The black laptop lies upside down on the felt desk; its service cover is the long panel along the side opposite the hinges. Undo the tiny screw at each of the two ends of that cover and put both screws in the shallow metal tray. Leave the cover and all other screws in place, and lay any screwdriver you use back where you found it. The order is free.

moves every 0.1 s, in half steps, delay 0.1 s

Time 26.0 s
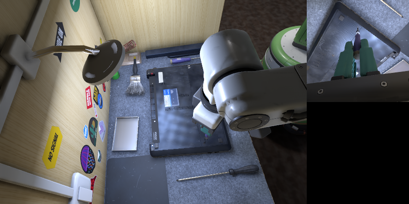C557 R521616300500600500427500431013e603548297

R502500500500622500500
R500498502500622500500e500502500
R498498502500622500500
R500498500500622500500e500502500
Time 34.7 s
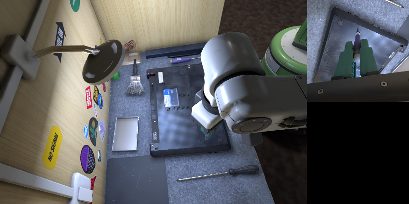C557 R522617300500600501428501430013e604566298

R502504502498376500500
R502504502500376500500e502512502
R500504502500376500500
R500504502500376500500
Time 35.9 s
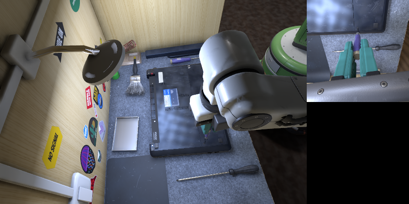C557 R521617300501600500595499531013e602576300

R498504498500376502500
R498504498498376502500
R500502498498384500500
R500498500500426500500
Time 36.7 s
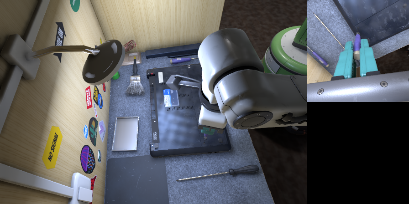C557 R521616300500600500537500593013e600579302

R502500502502622500500
R502500502502622500500
R502498502500622500500e507484495
R504498501500622500500
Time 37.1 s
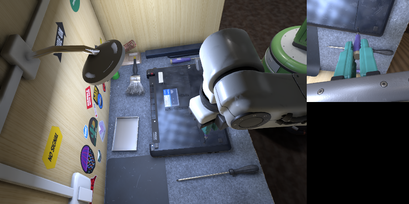C557 R521616301500600500595500530013e602572299

R504500499500622500500e505484495
R502500500500622500500
R502498498500622500500e503484496
R502498498500622500500
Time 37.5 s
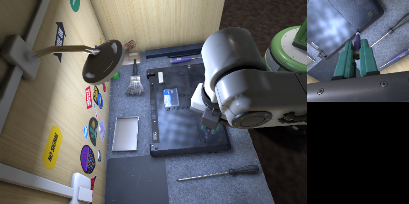C557 R522616301500600500583500444013e603569298

R502500498500622500500
R502498498500622500500e502488498
R500500498500622500500
R500498498500624500500e502484498
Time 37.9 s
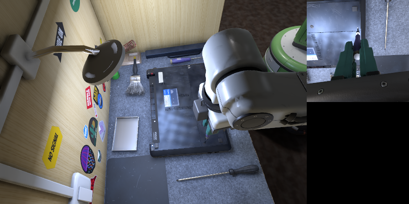C557 R522616300500600500509500400013e604566297

R500500498500624500500
R500498498500622500500
R498500498500622500500e500488498
R496500501500622500500
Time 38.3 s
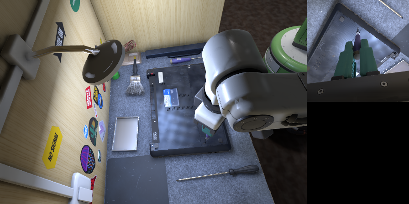C557 R522616299500600500427500431013e604564297

R498498500500622500500
R498498500500624500500e500490500
R498498500500624502500
R498500502500622502500
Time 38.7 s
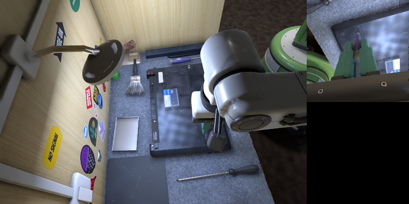C557 R521616299500600500401500514013e603562297

R498502502500622500500e498496500
R498498502500622500500
R498498502500614500500e498492500
R500500502500574500500
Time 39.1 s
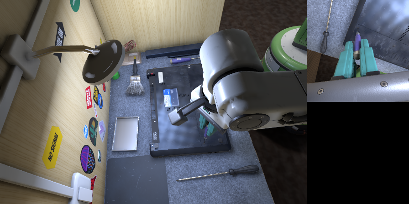C557 R521616300500600500449500586013e603561297

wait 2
R500500500
R500500500500500500500
R500504500
R502508500500492500500
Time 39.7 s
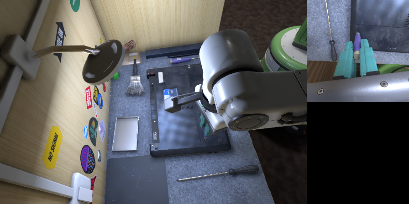C557 R521616300500600500469500595013e603560297

R502508500500450500500
R502504500500406500500e500504500
R502504498500382500500
R502504498500376500500e500508500
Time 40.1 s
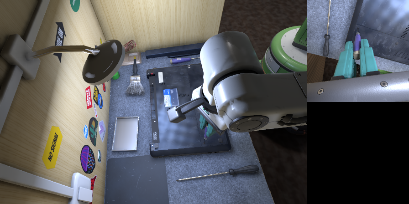C557 R521617300500600500439500579013e603561297

R502504498500376500500
R502504500500376500500e502506500
R502504500500376500500
R502504500500376500500
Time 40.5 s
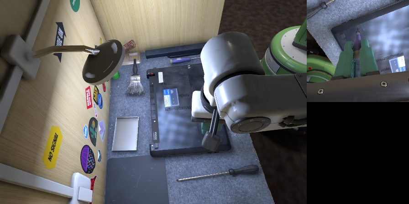C557 R521617299500600500400500501013e604563297

R502504500500376500500e500508500
R502504502500376500500
R502504502500376500500
R500504502500376498500e498510502
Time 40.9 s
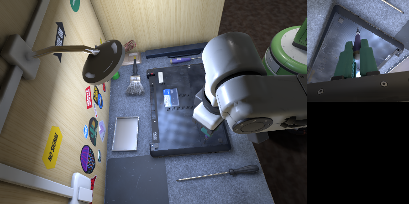C557 R522617300500600501437500423013e604564297

R500504502500376498500
R500504502500376498500
R500504502500376500500e500514502
R500504502500376500500
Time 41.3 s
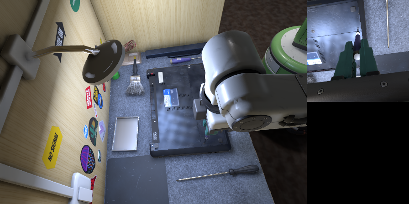C557 R522617300500600500521500402013e604567298

R500504502500376500500
R498504502500376500500e497516504
R498504500500376498500
R498504500500376498500e495512505
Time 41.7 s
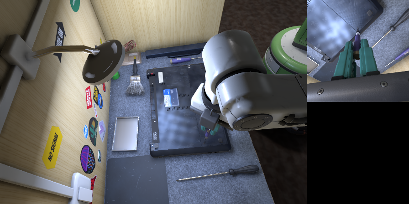C557 R522617301500600500589500455013e604570298

R498504500500376500500
R498504500500376500500
R498504498500376500500e497516504
R498504498500376500500
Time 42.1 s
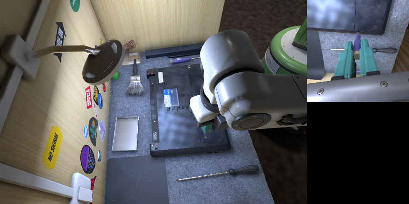C557 R521617301500600500591500542013e602573299

R498504498500376500500
R498502498498384500500e495518507
R500498498500426500500
R500492500500478500500
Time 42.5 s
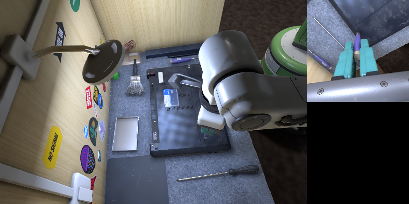C557 R521617300500600500526500597013e601576301

R500492502500544500500
R500494502500594500500e503480494
R502498502500618500500
R502498502500622500500
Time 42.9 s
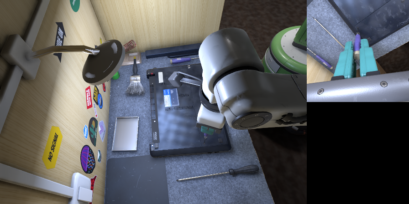C557 R521616300500600500547500588013e601575300

R502500502500622500500e507480493
R502500502500622500500
R502498500500622500500
R502500500502622500500e505484495
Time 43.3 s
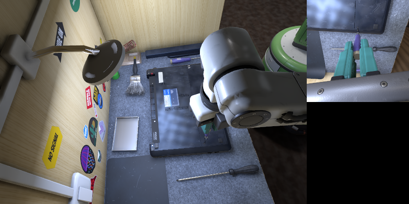C557 R521616301500600500598500519013e603571299

R504498499502622500500
R504498497500622500500
R502500498500622502500e504490497
R502500498500622500500
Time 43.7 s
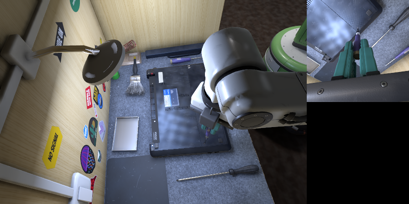C557 R522616300500600500576500435013e603568298

R502498498500622500500e502486498
R500500498500624500500
R500498498500624500500e502488498
R498500498500622500500
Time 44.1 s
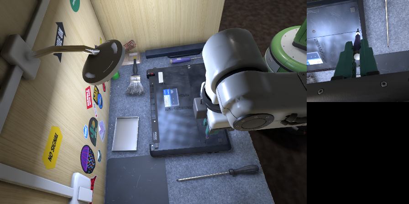C557 R522616300500600500497500400013e604566297

R498498498500622502500e502488498
R498498498500622502500
R500498498500622500500
R498500500500624500500e498492500
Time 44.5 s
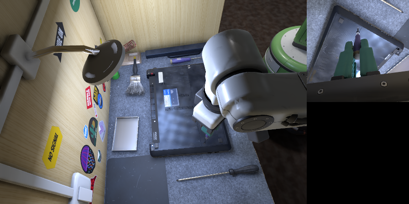C557 R522616299500600500420500440013e604563297

R496500501500624500500
R496500501500622502500e500486498
R498500502500622500500
R500498502500622500500
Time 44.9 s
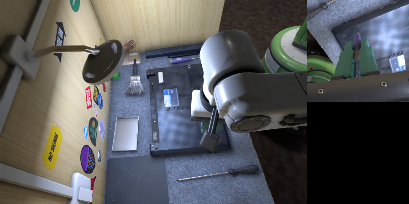C557 R521616299500600500403500525013e603561297

R499498504500622500500e500492500
R498500502500614502500
R500500502500574500500
R500500500500528500500
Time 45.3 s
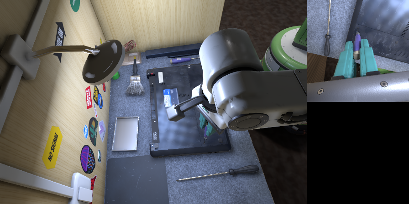C557 R521616300500600500457500590013e603560297

hold
hold
R500506500500500500500
R500510502500492500500
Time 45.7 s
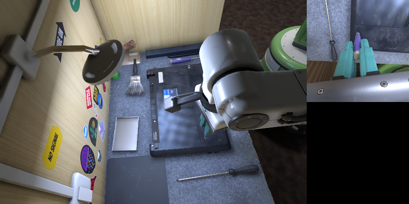C557 R521616300500600500469500595013e603560297

R500508500500450500500
R502504500500406500500e500504500
R502504498502382500500
R502504498500376500500
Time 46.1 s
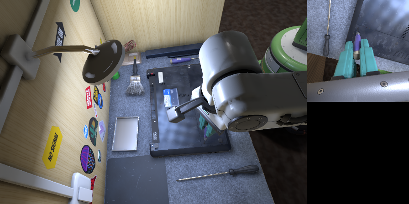C557 R521617300500600500439500579013e603561297

R502504500500376500500e502506500
R502504500500376500500
R504504499500376500500
R502504500500376500500e504508499
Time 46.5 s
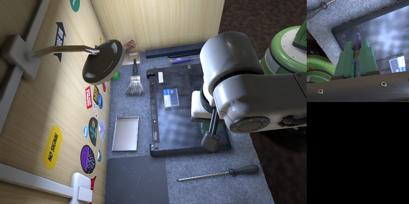C557 R521617299500600500400500501013e603562297

R502504500500376500500
R502504502500376500500
R502504502498376500500
R502504502498376500500e502512502
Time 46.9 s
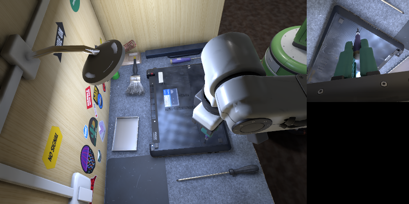C557 R522617299500600501436501423013e604565297

R502504502500376500500
R500504502500376500500e500510502
R500504502500376500500
R500504502500376500500
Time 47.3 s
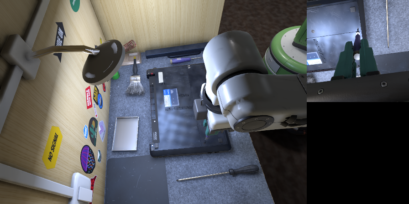C557 R522617300500600500520500402013e604567298

R498504502500376500500e498512502
R498504502500376498500
R498504502500376498500
R498504502500376500500e497518504
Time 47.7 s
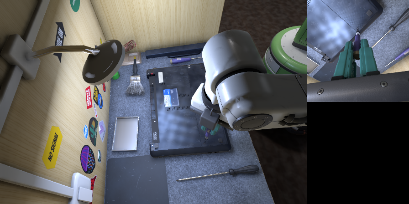C557 R522617300500600500589500455013e603569298

R498504500500376500500
R496504501500376500500
R496504501500376500500e495514505
R498504498500376500500
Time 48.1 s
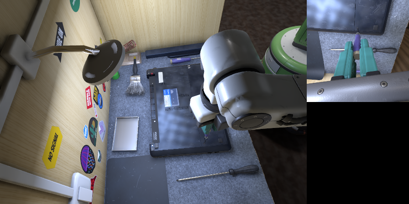C557 R521617301500600500591500542013e602573299

R498504498500376500500
R498502498500384500500
R498498498500424500500
R500492500500478500500e500492498
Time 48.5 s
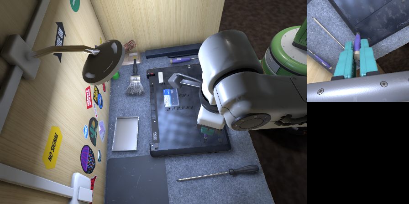C557 R521617300500600500526500596013e601577301

R500492502500544500500
R500494502500594500500e505478493
R502500502500618500500e511464488
R504498501500622502500
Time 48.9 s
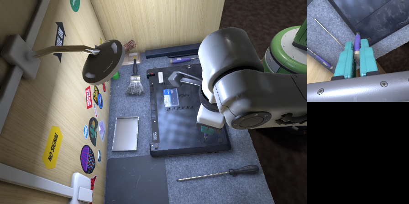C557 R521616301500600500547499588013e601574300

R504498501500622502500e509478493
R502500502500622500500
R504498499500622500500e503484496
R504500499500622500500
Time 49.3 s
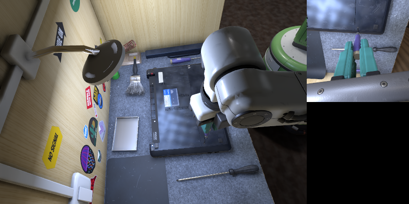C557 R521615301500600500598500519013e603569298

R504498497500622500500e503484496
R502500498500622500500
R502498498500622500500
R502500498500622500500e502488498
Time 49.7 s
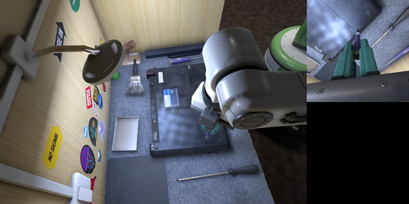C557 R522616300500600500576500435013e604566297

R502500498500622500500
R499500496500624500500e502484498
R498498498500624500500
R498498498500622500500
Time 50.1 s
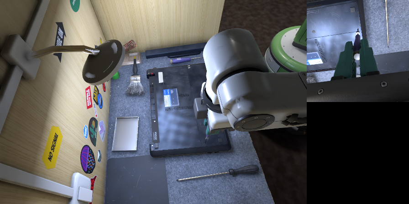C557 R522616300500600500497500400013e604564297

R498500498500622502500e500490498
R498500498500622502500
R498498498500622500500
R496498501500624500500e496490501
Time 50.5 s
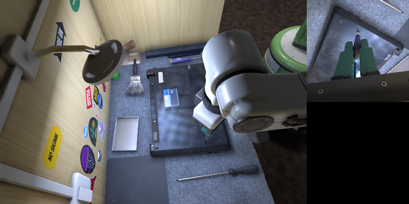C557 R522616299500600500420500440013e604562297

R496500501500624500500
R498498500500622502500
R498500502500622502500e502496500
R498500502500622500500
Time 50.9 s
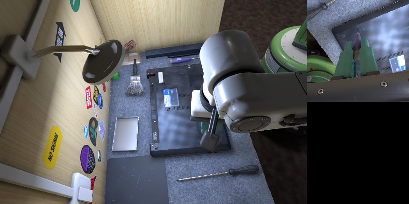C557 R521616299500600500403500525013e603561297

R499500504500622500500
R499500504500614500500e500496500
R500498502500574500500
hold
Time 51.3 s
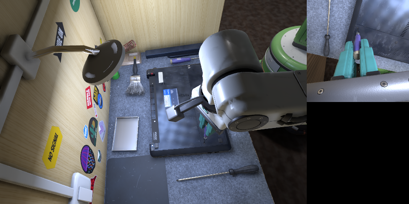C557 R521616300500600500457500590013e603560297

R500500500500504500500
hold
hold
R502504500
R502508500500492500500
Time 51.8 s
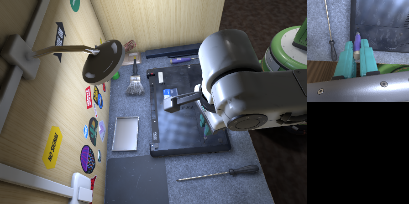C557 R520616300500600500469500595013e603559297

R502506500500452500500
R502504500500406500500e502504500
R502504500500382500500
R502504500500378500500e502506500
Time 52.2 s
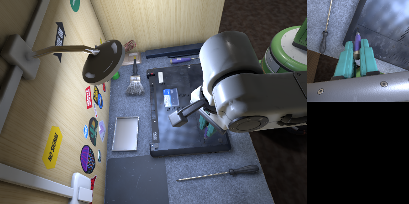C557 R521617300500600500430500572013e603560297

R502504500500378500500
R502504500500376500500e502506500
R502504500500376500500
R502504500500378500500
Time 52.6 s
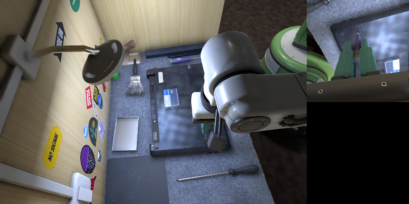C557 R521617300500600500400500491013e604561297

R502504500500378500500e502506500
R502504500500376500500
R502504502500376500500
R500504502500378498500
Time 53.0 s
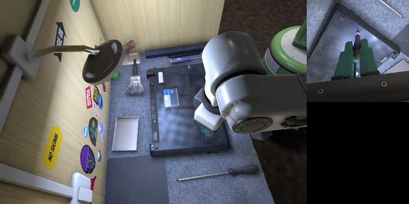C557 R522617300500600501444500417013e604563297

R500504502500378498500e498510502
R500504502500376500500
R500504502498376500500e502512502
R500504502500376500500
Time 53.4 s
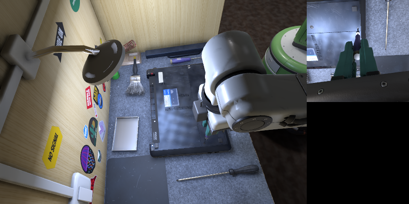C557 R522617300500600500529500404013e604565297

R500504502500376500500e498512502
R500504502500378500500
R498504502500378500500e496512503
R498504500500376500500
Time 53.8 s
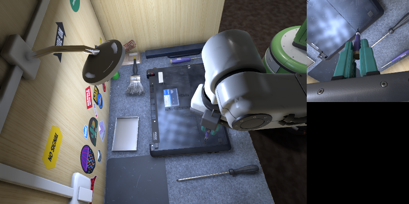C557 R522617300500600500593500462013e604568298

R498504500500376500500e498512502
R498504500500376500500
R498504500500378500500
R498504500500378500500e497516504
